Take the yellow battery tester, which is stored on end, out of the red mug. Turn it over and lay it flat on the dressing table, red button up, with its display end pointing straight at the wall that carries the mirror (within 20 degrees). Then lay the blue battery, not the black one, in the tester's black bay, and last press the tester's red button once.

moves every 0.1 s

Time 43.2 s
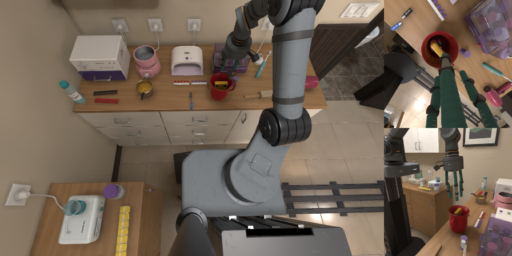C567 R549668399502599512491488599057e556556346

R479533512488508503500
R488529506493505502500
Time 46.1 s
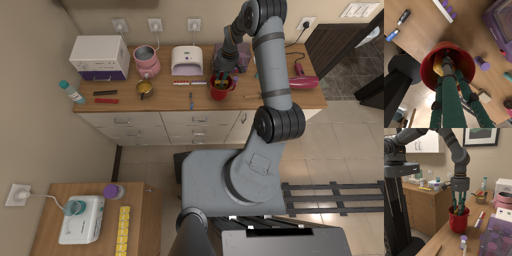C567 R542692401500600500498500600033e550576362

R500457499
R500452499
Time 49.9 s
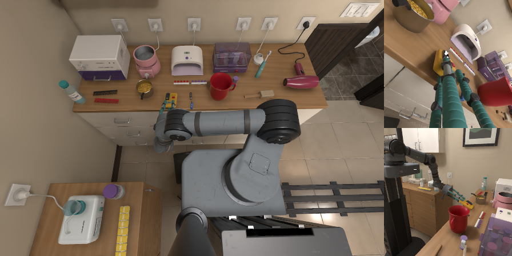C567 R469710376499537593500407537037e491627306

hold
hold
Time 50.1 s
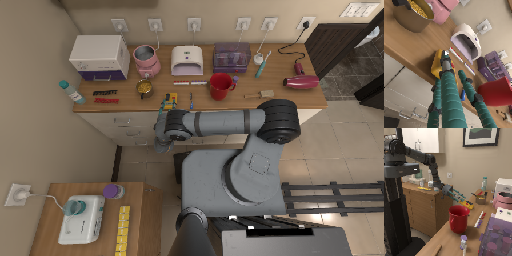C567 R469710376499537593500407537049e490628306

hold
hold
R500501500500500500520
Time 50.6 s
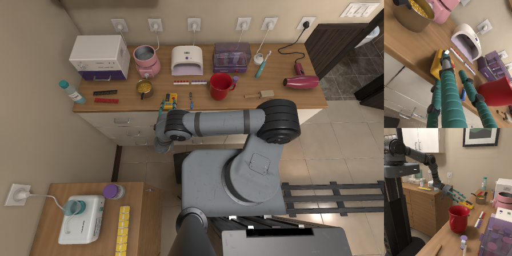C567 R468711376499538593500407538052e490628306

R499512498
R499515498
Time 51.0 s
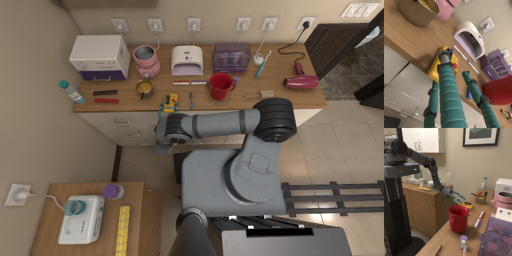C567 R468716375499537593500407537070e490634305

R500511500
R500506500
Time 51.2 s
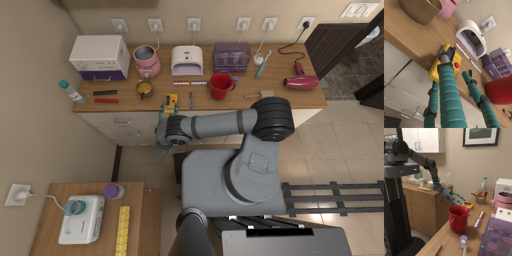C567 R468720375499537593500407537070e490637306

hold
hold
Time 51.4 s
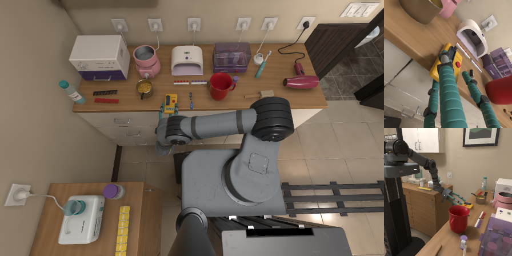C567 R468720375499537593500407537070e490637306

hold
R500499498495500500540
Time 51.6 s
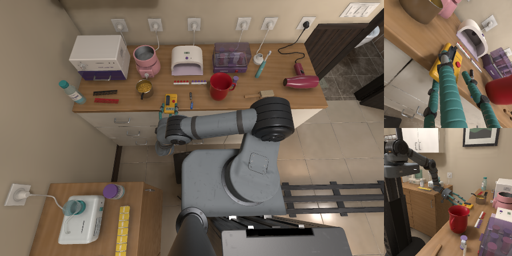C567 R468720375499538592499408538070e490637306

R500498496490500500540
R500496495485500500540
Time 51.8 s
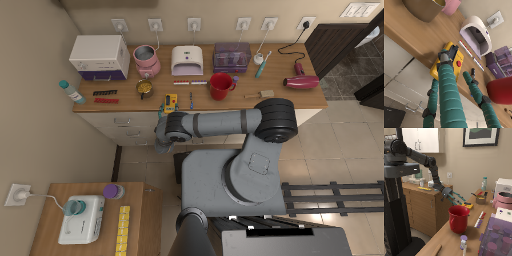C567 R468720374498546589499411546078e490632306

R500496495482500500540
R499496496481500500540
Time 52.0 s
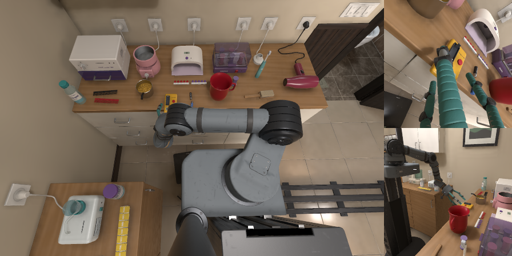C567 R468719373498555583499417555091e491623309

R500496499481500500537
R500497502481500500500
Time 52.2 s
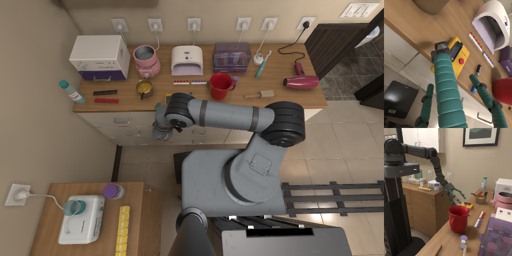C567 R468718373498566575499425566108e493615313

R500497503480500500500
R499497504480500500500
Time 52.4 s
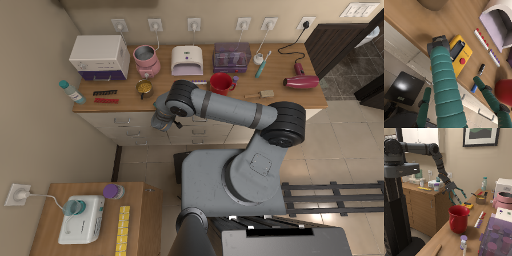C567 R469717373499579562499438579127e494608318

R499496505480500500500
R499497506481500500500
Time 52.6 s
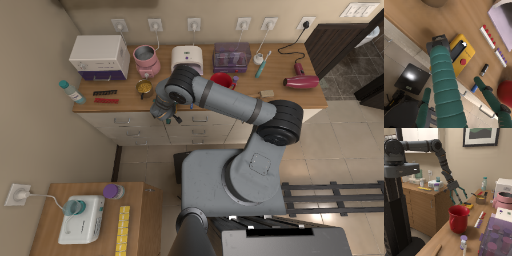C567 R469716374499587550499450587128e495601325

R498497506481500500500
R499497505482500499500
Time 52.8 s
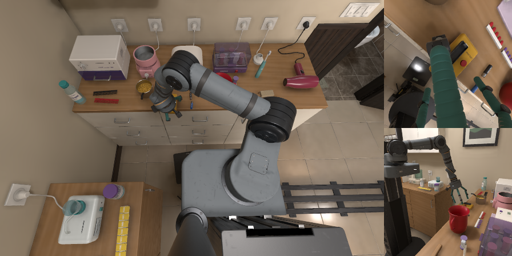C567 R468716376499593537499463593128e493596333

R499497505484500499500
R499499504487500500500e488485530
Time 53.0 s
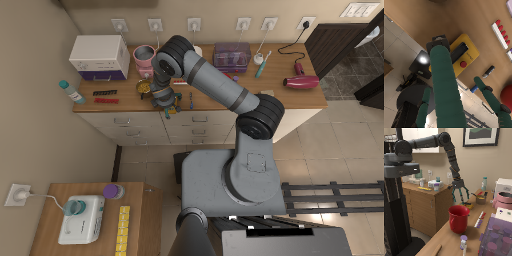C567 R469715376500596529498471596128e490591342

R499500504490500500500e489491524
R501501504492500500500e487494522
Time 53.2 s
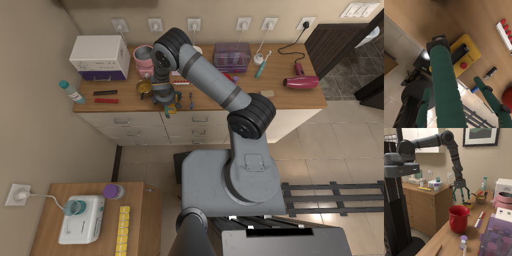C567 R468716377499598521498479598128e488589347

R500502505493500499500e486496519
R500503505493500499500
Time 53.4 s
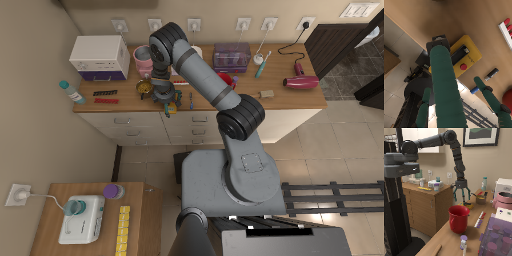C567 R468716378499599515498485599128e485589351

R501507505493500500500
R502511507493500500500
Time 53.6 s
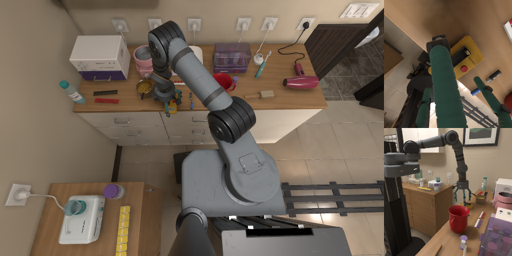C567 R468718378500600509498490600128e484589355

R501509506
R500504503498500500500
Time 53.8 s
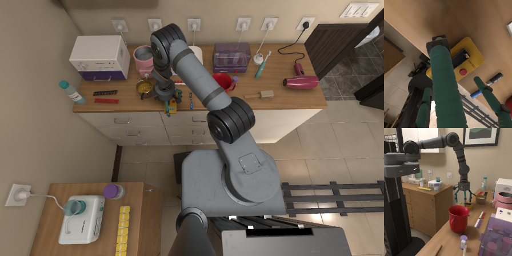C567 R468720380500600505498495600128e484593356

hold
hold
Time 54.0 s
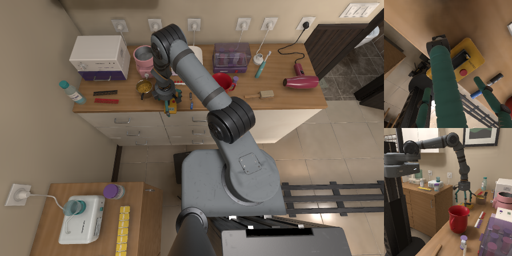C567 R468720380500600505498495600128e484593356

R503504498501501500487
R505508496500502500500
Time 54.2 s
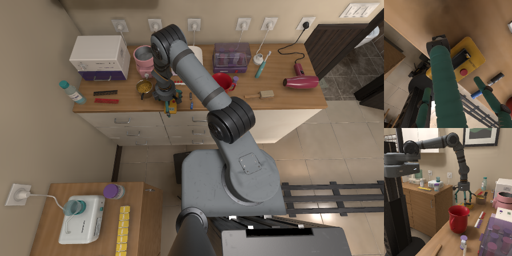C567 R469721379500600505499495600127e484593357

R504506496500502500500
hold
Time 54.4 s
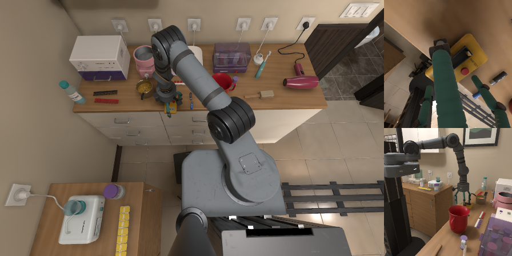C567 R470722379500600505501495600115e484594357

hold
R500500500500500500461
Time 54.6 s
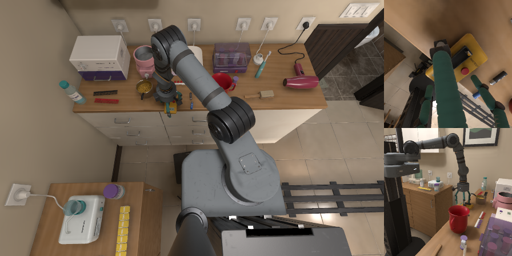C567 R469722379500600505501495600114e484594357

hold
hold
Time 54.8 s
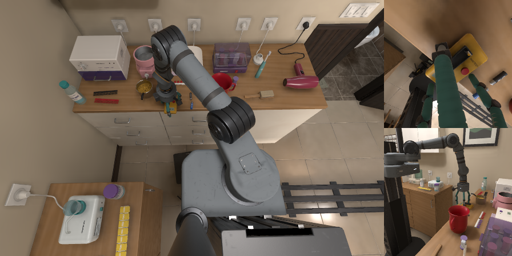C567 R469722379500600505501495600100e484594357

hold
hold
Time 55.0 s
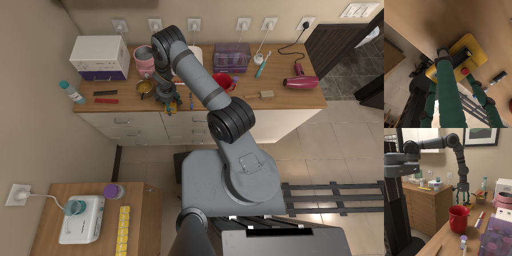C567 R469722379500600505501495600088e484594357

hold
hold
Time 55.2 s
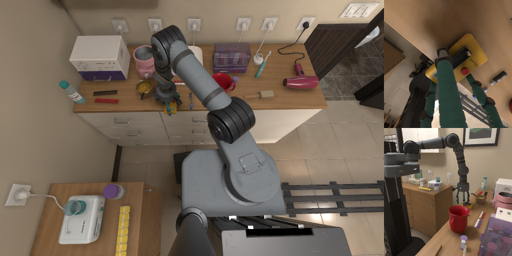C567 R469722379500600505501495600087e484594357

hold
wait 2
R500489501500503500500
